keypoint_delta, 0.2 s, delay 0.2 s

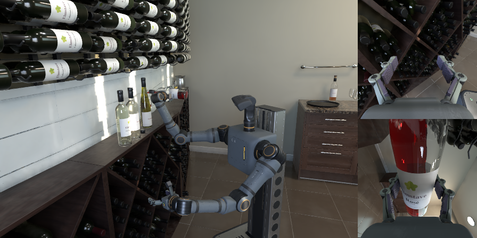R -62 281 1777, 41 1 91, 6 -100 -2, 72. L -133 719 1112, -57 26 78, 80 0 60, 95. Camera 1568, -1 26 97, 100 4 0

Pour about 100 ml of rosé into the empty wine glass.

R501496499501489501499508501 L501500500
